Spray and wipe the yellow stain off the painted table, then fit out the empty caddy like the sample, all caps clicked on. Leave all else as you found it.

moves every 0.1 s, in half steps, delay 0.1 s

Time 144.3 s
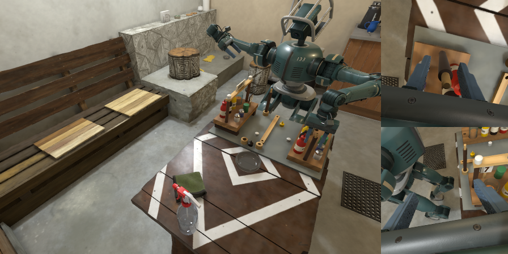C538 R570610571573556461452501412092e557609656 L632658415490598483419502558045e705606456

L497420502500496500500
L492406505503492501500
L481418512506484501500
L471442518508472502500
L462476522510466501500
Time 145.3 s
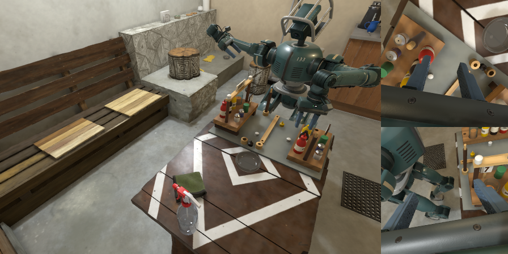C538 R570610571573556461452501412092e557609655 L618641424493599491402495519045e690598459

L455542529511464502500
L455540529511464502500
L455542529511464502500
L455540529510464501500
L453540527510466501500
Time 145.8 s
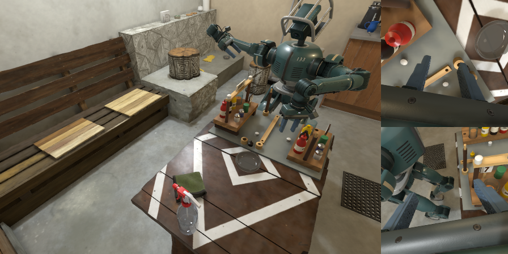C538 R570610571573556461452501412092e557609655 L606653431493600498401493486045e680602460

L452540529511466502500
L452542529511464502500
L453540527511464502500
L455540529511464502500
L455540529509464504500
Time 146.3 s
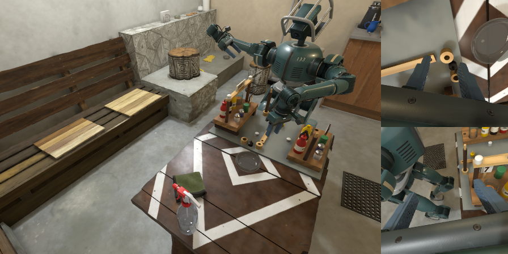C538 R570610571573556461452501412092e557609655 L593663439491599505411495454045e669608463

L453540527510464501500
L451538527511464502500
L453540527511466502500
L457538525508468502500
L462532522508472502500
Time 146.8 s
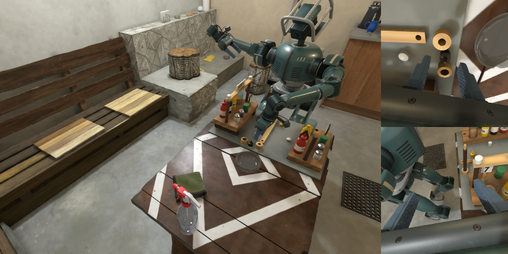C538 R570610571573556461452501412092e557609655 L581674446487599511431499428045e659615467

L470524517506478501500
L483514511503486501500
hold
hold
hold
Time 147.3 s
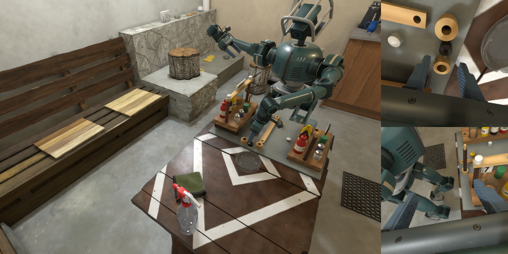C538 R570610571573556461452501412092e557609655 L576678449485598512442501419045e653618470

L499528498
L499556498499502503500
L500564500
L502550499
L500528500
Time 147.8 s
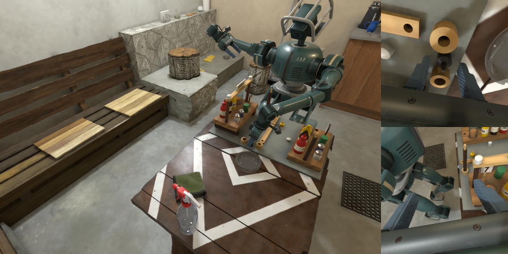C538 R570610571573556461452501412092e557609655 L576688449484598512441500419045e653623470

L500510500
L500500500
hold
L500500500500500500460
L500500500500500500460
L500500500500500500460
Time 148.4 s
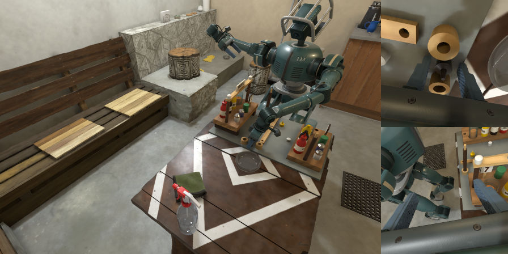C538 R570610571573556461452501412092e557609655 L576691449484598512441500420040e653625470

L500500500500500500465
hold
hold
L500494500
L500468500500504500500
L504440500500510500500e503460498
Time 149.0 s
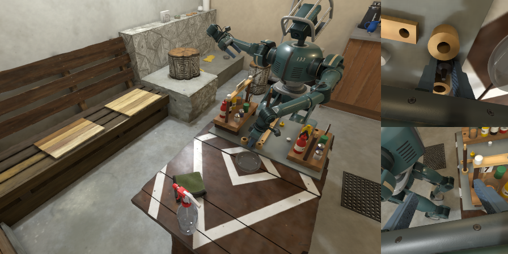C538 R570610571573556461452501412092e557609655 L576690449484598512441500420025e653625470

L531430497500522500500e528450480
L559434493502530499500e561456466
L585444488502532499500
L595452489501532497500
L598456490499532498500
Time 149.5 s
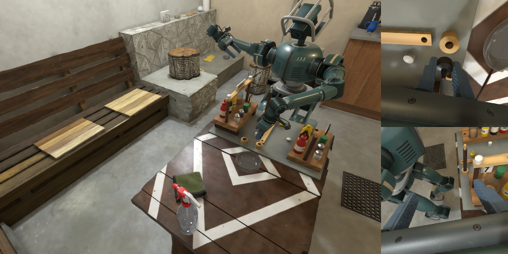C538 R570610571573556461452501412092e557609656 L586675447486598515426500433025e664614464

L597456488500532500500
L598456487502532499500
L598456487502532499500
L598458487501534497500
L598458487501534497500
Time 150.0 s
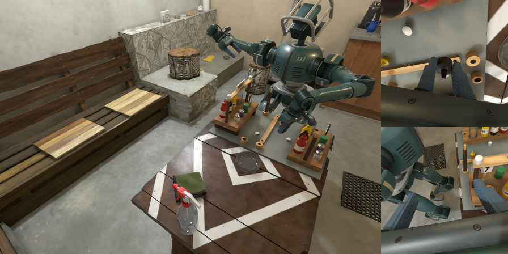C538 R570610571573556461452501412092e557609656 L612663445491598518410500456025e688608456

L597462488501532497500
L588472489500528500500e570492502
L567494490500520500500
L542512495502512499500
L519514497501506497500
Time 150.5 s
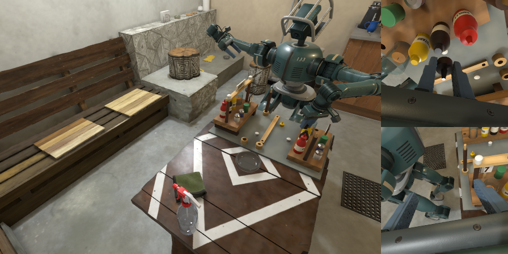C538 R570610571573556461452501412092e557609655 L635655442497598520402501481025e707607456

hold
hold
hold
L497510499
L497520499
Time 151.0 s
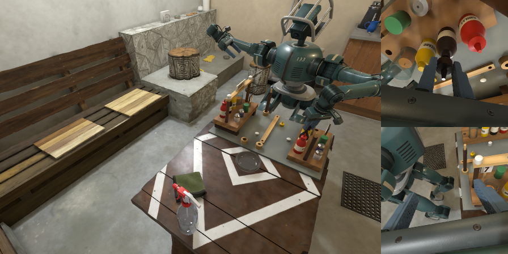C538 R570610571573556461452501412092e557609655 L638657441498598520401502484025e708608456

L498524501
L500522500
L500518500
L500516500
L500516500
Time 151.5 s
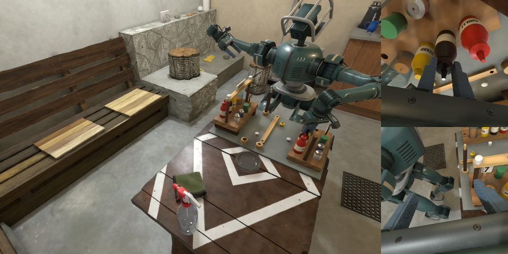C538 R570610571573556461452501412092e557609655 L637662441499598520401502484025e708610456

L500516500
L502522499500500500500
L502528499
hold
L500524500
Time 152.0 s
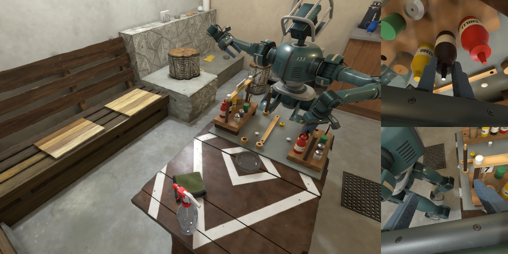C538 R570610571573556461452501412092e557609655 L637663441497598520401501484025e709610455

L500516500
L500506500
L500504500
hold
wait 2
L500500500
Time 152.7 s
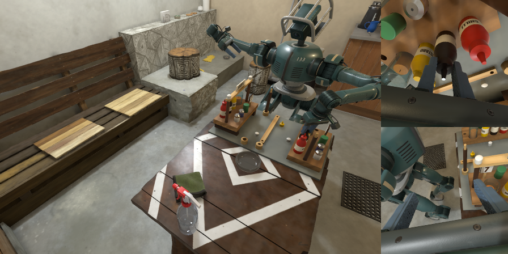C538 R570610571573556461452501412092e557609655 L637663441498598520401501484025e708610455

hold
hold
hold
L500500500500500500521
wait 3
L500498500
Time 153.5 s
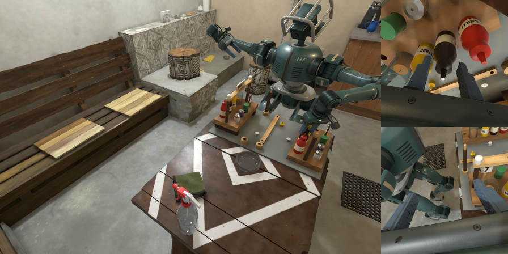C538 R570610571573556461452501412092e557609655 L637663441498598520401501484046e709610455

L500476500500502500500
L499448503500504500500
L498452515498514501500
L496476531497528502500
L496494538497536502500
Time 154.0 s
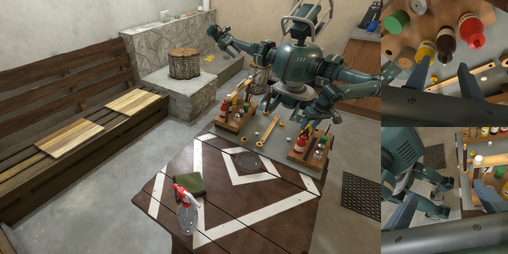C538 R570610571573556461452501412092e557609655 L637655443499598520401501488046e708608456

L496498538498538504500
L496502538498538504500
L497506540497536502500
L496508538497536502500
L495510537498538504500e498496501
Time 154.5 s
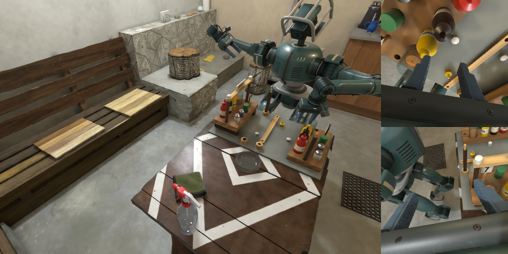C538 R570610571573556461452501412092e557609655 L636655453502599517402499521046e708608456

L495514534498538504500
L497518535496536505500
L495520534498536504500
L496522531497536502500
L497522533497538502500
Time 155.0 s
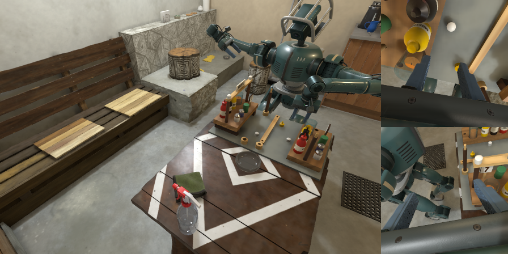C538 R570610571573556461452501412092e557609655 L635659462504599513415496553046e707608456

L497524533496536505500
L494524532498536504500
L494522532497536502500
L495522534497538502500
L497522533498538504500e490500499
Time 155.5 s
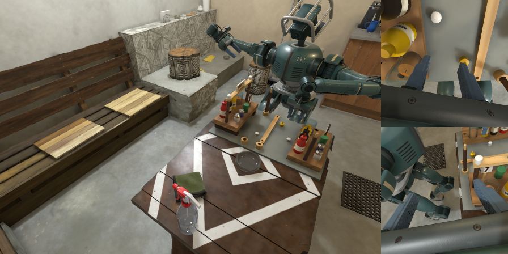C538 R570610571573556461452501412092e557609655 L634665470505600508438497578046e704610455

L496522531498536504500
L496522531496536505500
L494524532495536503500
L495522534497538502500
L495522534498538504500
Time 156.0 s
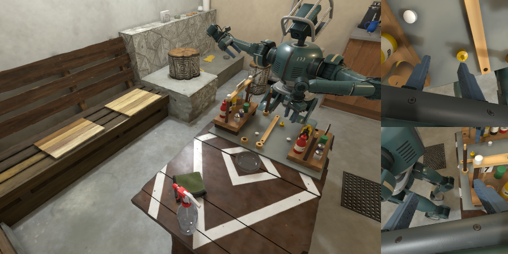C538 R570610571573556461452501412092e557609655 L632671479504600503468498595046e701611455

L494522532498536504500
L496522531497534502500
L495520529497534502500
L496518524498528504500e487500501
L497514518499520503500
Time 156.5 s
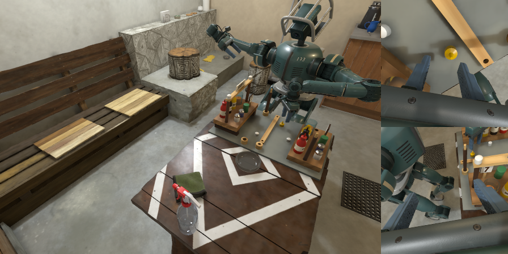C538 R570610571573556461452501412092e557609656 L631676487502600499500501600046e696614455

L499506510498512501500
hold
L500500500500500500500
hold
L500502500
L500522500
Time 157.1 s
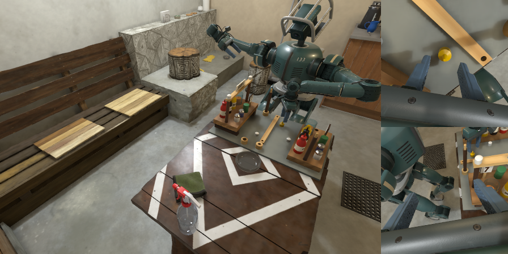C538 R570610571573556461452501412092e557610655 L631678490501600498510502599046e695613455

L500550500
L500562500503498501500
L500556500
L500534500
hold
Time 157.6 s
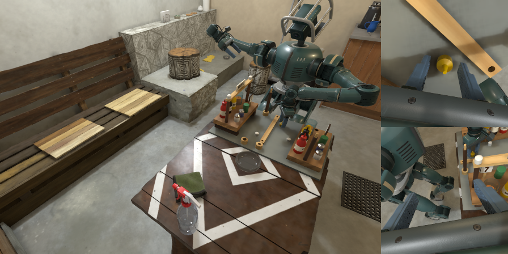C538 R570610571573556461452501412092e557610655 L631689490501600500509500600046e694619454

hold
hold
L500500500500500500460
L500500500500500500460
L500500500500500500460
hold
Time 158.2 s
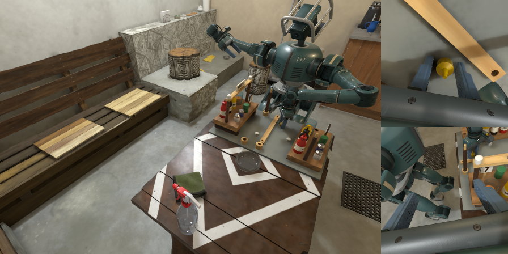C538 R570610571573556461452501412092e557610655 L631691490501600499509501600032e694620454

hold
hold
L501490497
L505464485500494500500
L511436469500486500500
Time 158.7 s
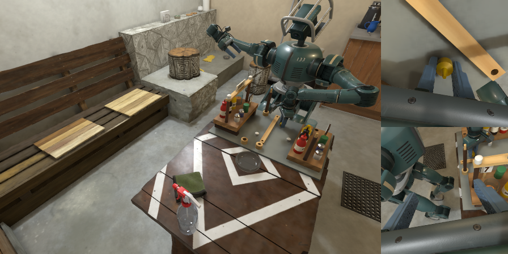C538 R570610571573556461452501412092e557610655 L631689489501600499509501600025e694619454

L520422449500478500500
L524418437499472498500e557462504
L525416432499470498500
L525416432499470498500
L527418431500470500500
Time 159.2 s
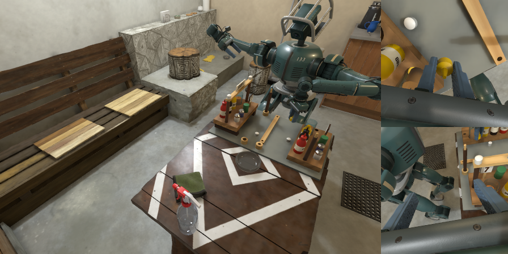C538 R570610571573556461452501412092e557609655 L636668475501600499486501599025e706611455

L528428425500470500500
L531450418499472498500
L529478422499476498500
L522504441499482498500
L515516464499488498500
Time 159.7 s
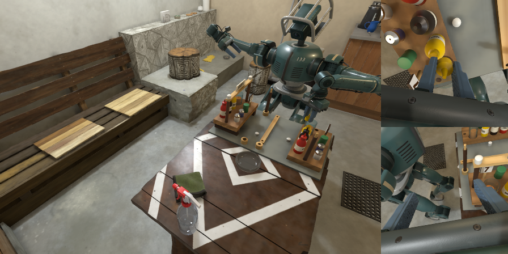C538 R570610571573556461452501412092e557609655 L644655455501600500462501593025e717609457

L506512484
hold
hold
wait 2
L498508501
L498518501
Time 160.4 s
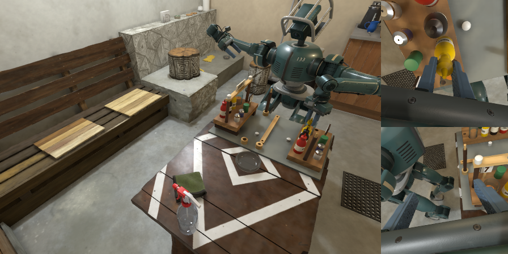C538 R570610571573556461452501412092e557609655 L645657452502600499459501591025e718611457

L500524500
L500522500e506500501
L500518500
L500514500
L500516500
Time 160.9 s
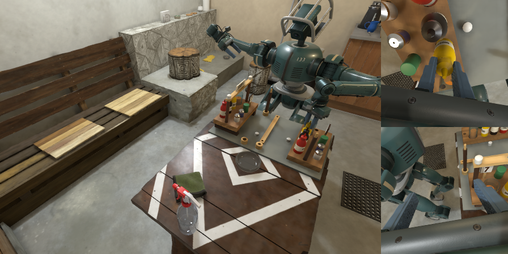C538 R570610571573556461452501412092e557610655 L645662452502600499459501591025e718611457

L500516500
L500522500
L500526500
L502528499
L500524500
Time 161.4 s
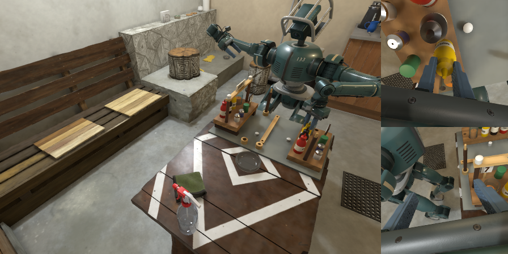C538 R570610571573556461452501412092e557609655 L645663452502600498459502591025e718612457

L500514500
L500506500
L500504500
hold
hold
hold
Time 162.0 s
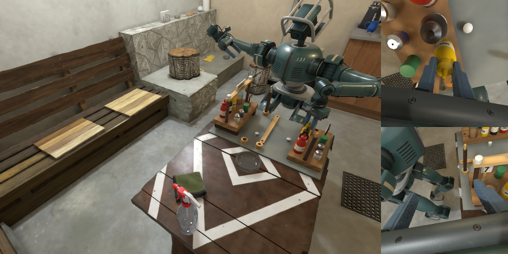C538 R570610571573556461452501412092e557610655 L645663452502600499459502591025e718612457

L501504502500500500521
hold
hold
hold
hold
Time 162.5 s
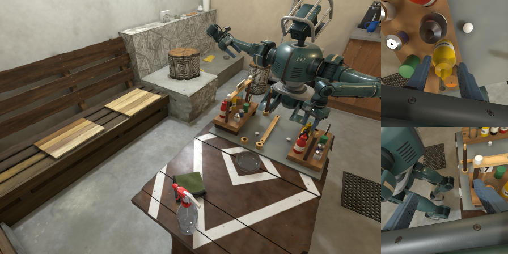C538 R570610571573556461452501412092e557610655 L645664452502600499459502591046e718612457

hold
L500494500
L498466501
L495438508500504500500
L482430538500514500500
L469438570500526500500
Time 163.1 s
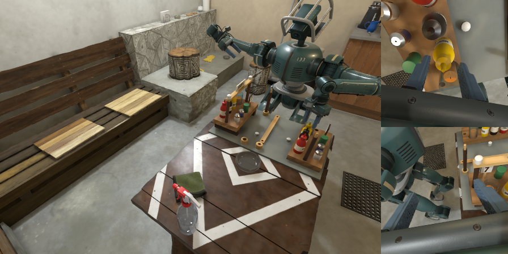C538 R570610571573556461452501412092e557610655 L645657453502600499460502592046e718610457

L460452590500532500500e452464500
L457466596502534499500e446464501
L455476600502534499500e437468502
L454482603500534500500e431472504
L454484603501532502500e427472509
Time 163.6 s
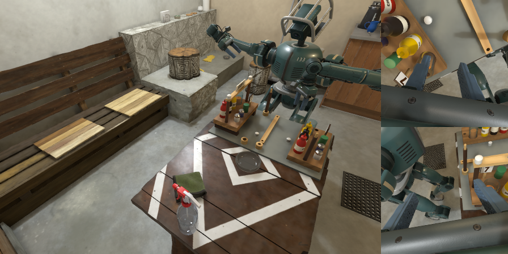C538 R570610571573556461452501412092e557610655 L634645475502600499486501599046e705602457

L454486603503532501500e422472515
L455486600502534499500e418472520
L453484601500534500500e415472526
L455486597501532502500e416476532
L459488592503530501500e422482534
